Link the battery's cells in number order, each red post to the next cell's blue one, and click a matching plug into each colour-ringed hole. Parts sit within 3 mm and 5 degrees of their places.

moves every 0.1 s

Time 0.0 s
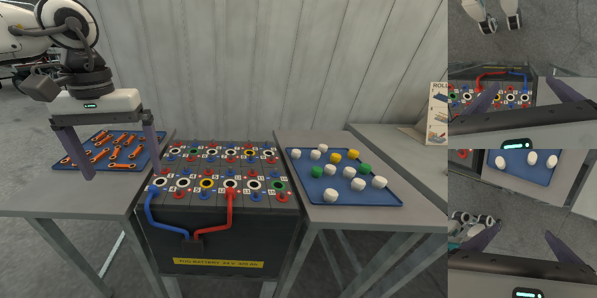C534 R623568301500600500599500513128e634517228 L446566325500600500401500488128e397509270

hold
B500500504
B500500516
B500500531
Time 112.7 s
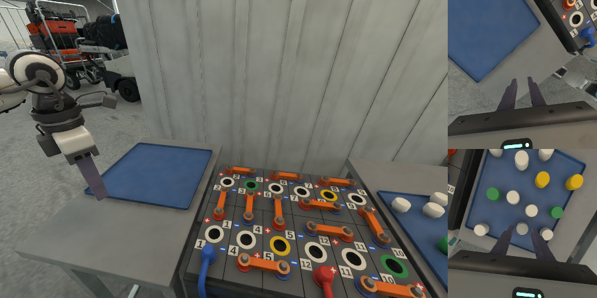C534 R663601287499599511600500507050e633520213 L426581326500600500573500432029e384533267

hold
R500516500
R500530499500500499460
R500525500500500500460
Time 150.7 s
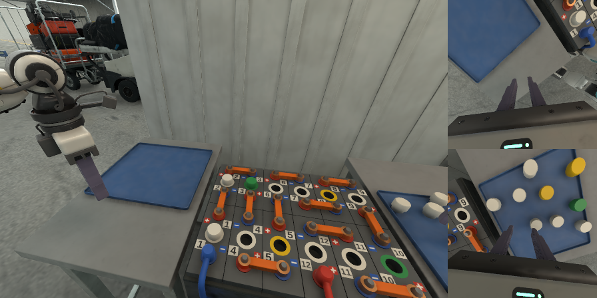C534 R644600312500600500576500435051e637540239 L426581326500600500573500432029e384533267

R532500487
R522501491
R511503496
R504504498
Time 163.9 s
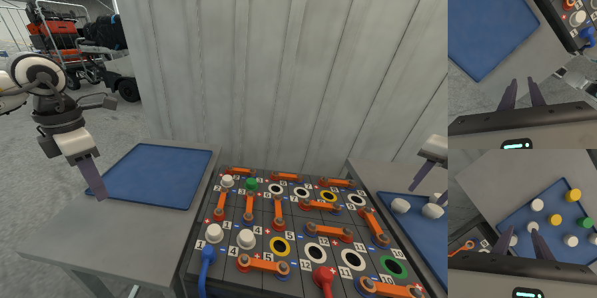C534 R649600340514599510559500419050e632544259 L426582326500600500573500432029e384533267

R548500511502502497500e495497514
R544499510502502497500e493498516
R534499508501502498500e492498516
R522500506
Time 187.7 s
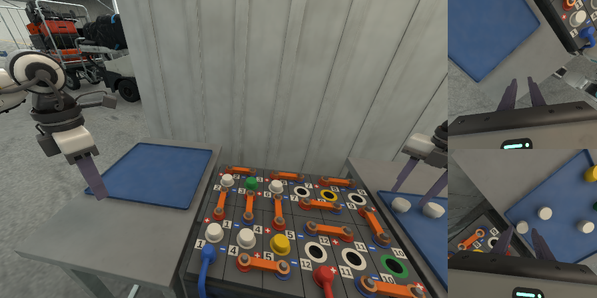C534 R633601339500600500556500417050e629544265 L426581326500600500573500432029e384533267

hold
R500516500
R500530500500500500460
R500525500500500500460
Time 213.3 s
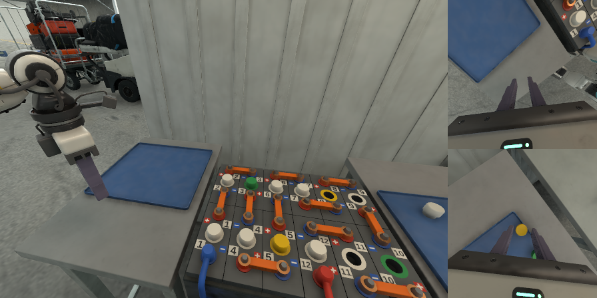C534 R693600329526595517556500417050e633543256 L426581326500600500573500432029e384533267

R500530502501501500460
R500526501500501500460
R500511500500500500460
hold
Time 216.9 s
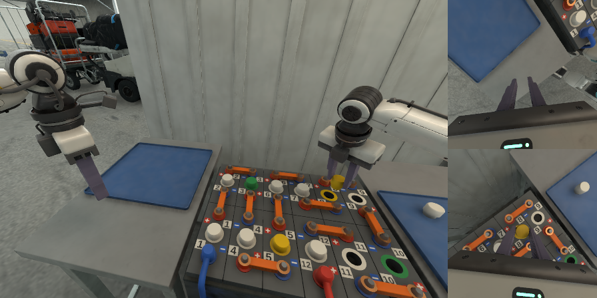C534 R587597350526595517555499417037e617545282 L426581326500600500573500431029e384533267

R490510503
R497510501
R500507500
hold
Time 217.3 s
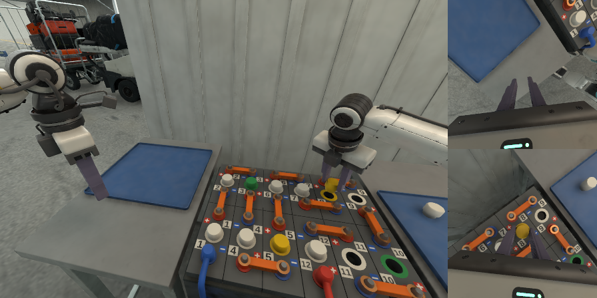C534 R585600351526595517556500417037e616547283 L426581326500600500573500431029e384533267

hold
hold
R501506499
R501512498
R501512498
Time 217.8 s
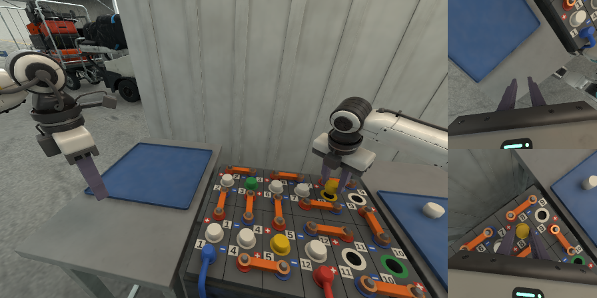C534 R585603351526595517556500417037e616548282 L426581326500600500573500432029e384533267

R501509499
R500510500
R500513500
R500513500
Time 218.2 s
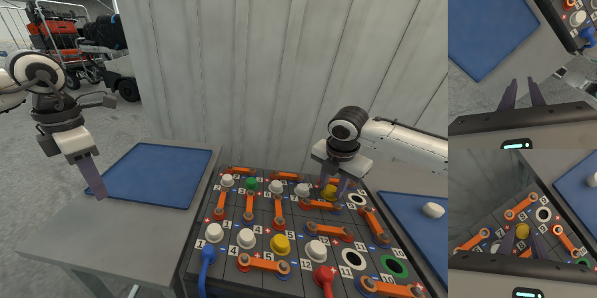C534 R585608350526595517556500417037e616549282 L426581326500600500573500432029e384533267

R501511500
R501510501
R502513501
R502514501
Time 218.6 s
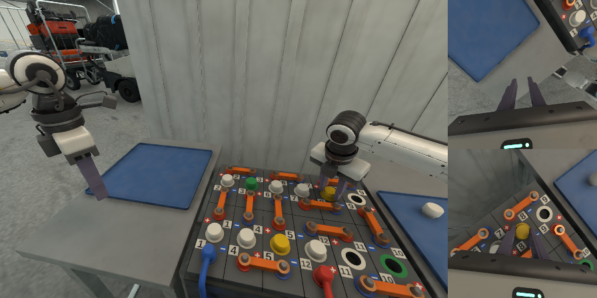C533 R586609351526595518555501417037e617550282 L426581326500600500573500431029e384533268

hold
hold
hold
R501505500
R500500500
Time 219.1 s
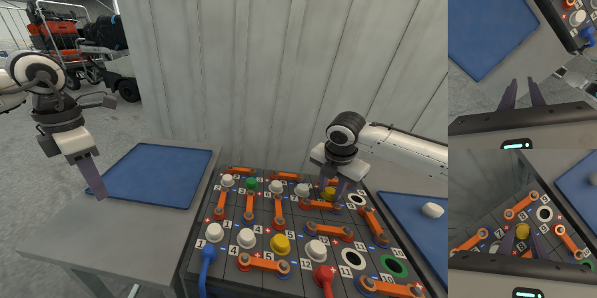C534 R585609351526595518555500417037e617550282 L426581326500600500573500432029e384533267

R500498500
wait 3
R500498500500500500514
hold
hold
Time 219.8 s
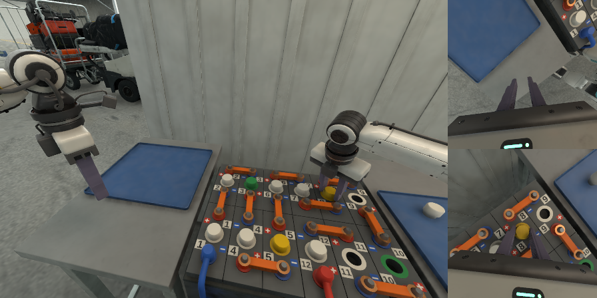C534 R585609350526595517555500417036e616550282 L426581326500600500573500432029e384533267

hold
hold
hold
hold
hold
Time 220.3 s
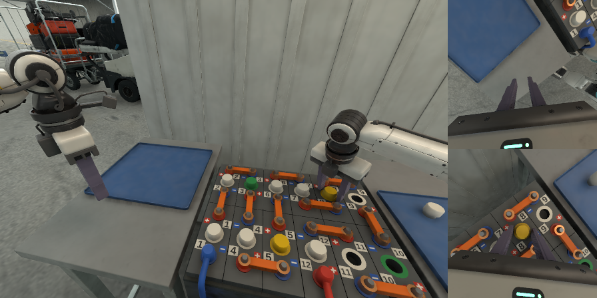C534 R585609351526595517555500417050e616550282 L426581326500600500573500431029e384533267

R500491500
R502481498
R514477491499500501500
R527479483498500502500
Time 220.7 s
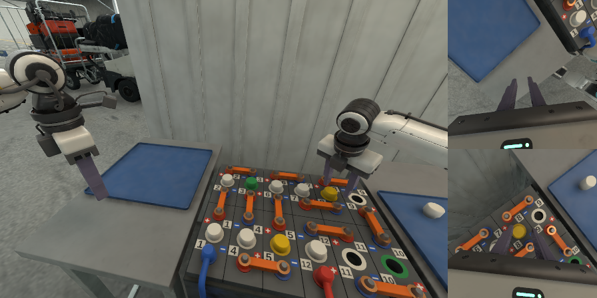C534 R589601348525595517556500417050e618548280 L426581326500600500573500432029e384533267

R539487476498500503500
R544494472498500504500
R546499470497500504500
R546500471497500503500
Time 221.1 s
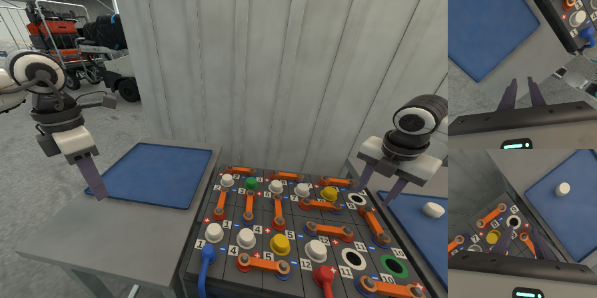C534 R608599336519597513556500417050e629545264 L426581326500600500573500432029e384533267

R545500471497500503500
R545500471497500503500
R546500471498500503500
R546500471498500503500
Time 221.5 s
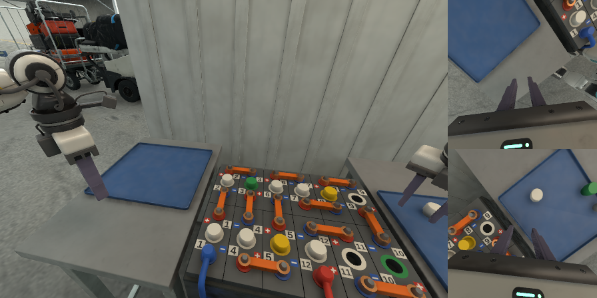C534 R628599323515598511556501417050e636542246 L426581326500600500573500432029e384533267

R546500470497500503500
R546501471497500503500
R546501471497500503500e503497474
R546500471497500503500e501499478
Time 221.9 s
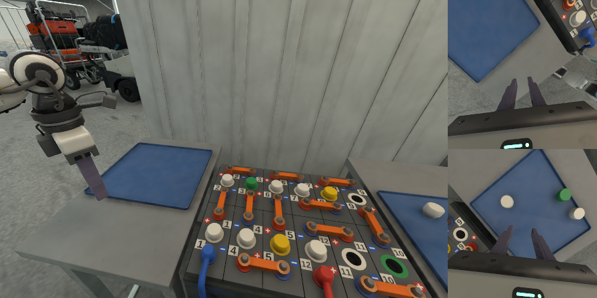C534 R648599310509599506556500417050e638539232 L426581326500600500573500432029e384533267

R546499471498500503500e500498481
R546500470498500503500e500497485
R546500471497500503500e500500492
R545500472497500503500
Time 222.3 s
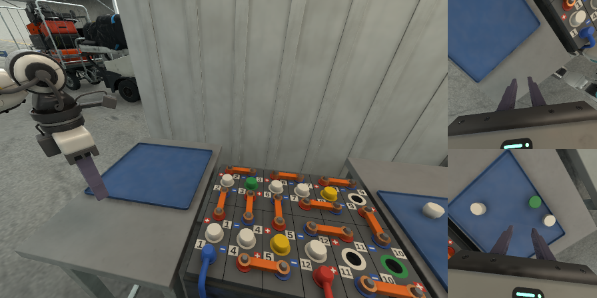C534 R668599297504600503556501417050e637538226 L426581326500600500573500431029e384533267

R542501473498500503500
R538502475498500502500
R530502482498500501500
R520503488
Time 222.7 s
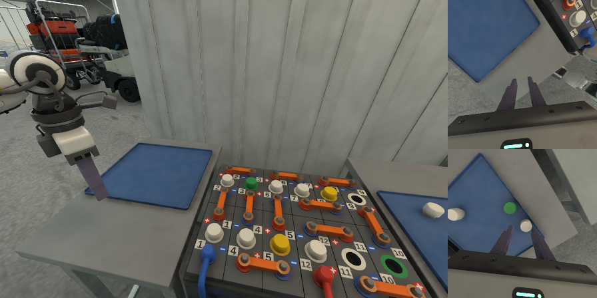C534 R682600288500600501556501417050e637538227 L426581326500600500573500432029e384533267

R510505494
R504505498
R501503500
hold
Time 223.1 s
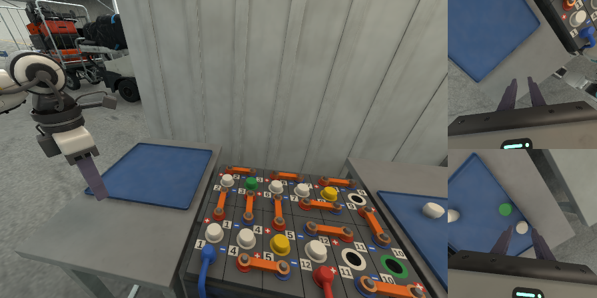C534 R684601287500600500556500417050e638538227 L426581326500600500573500432029e384533267

hold
hold
R499517501
R499531502500500501460
R500525501500500501460
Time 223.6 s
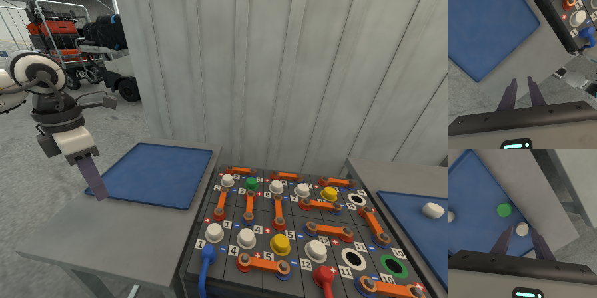C534 R684608287500600500556500417050e638538228 L426581326500600500573500431029e384533267

R500511501500500500460
hold
R500500500500500500462
hold
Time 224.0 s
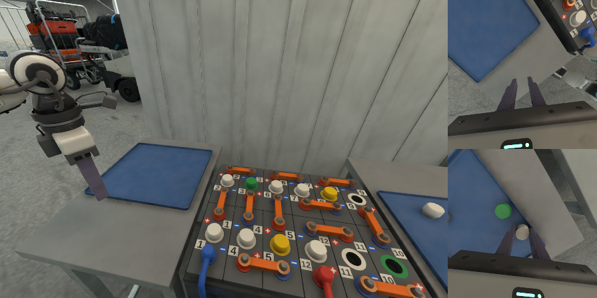C534 R684611287500600500556500417037e638539228 L426581326500600500573500432029e384533267

hold
hold
hold
R500491500
R498480500
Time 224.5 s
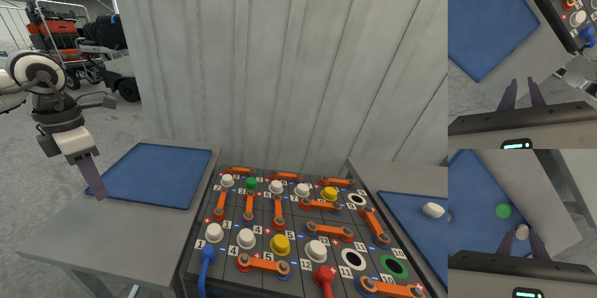C534 R684608287500600500556500417037e637539228 L426581326500600500573500432029e384533267

R492470501
R484466502
R469474504
R455485506
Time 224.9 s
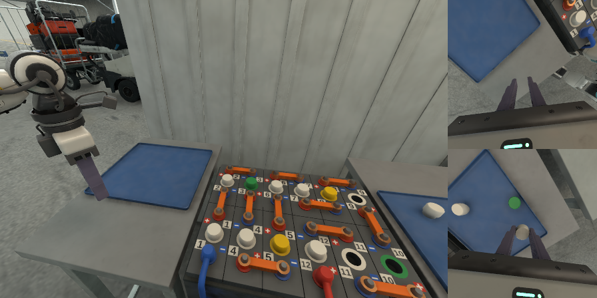C534 R674596289501600500556500417037e637537224 L426581326500600500573500432029e384533267

R449494507
R447499507e499501489
R446501507e499502492
R446500507e500503498
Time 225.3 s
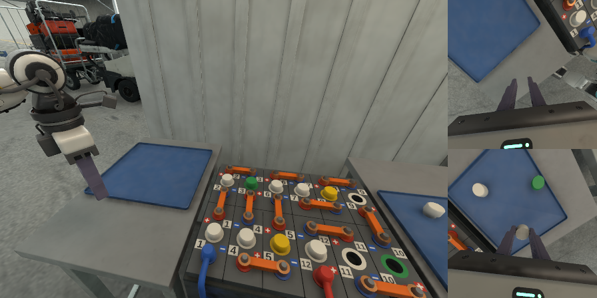C534 R651595292501600500556500417037e637536218 L426581326500600500573500432029e384533267

R446500507
R446501508
R446501508
R447501507
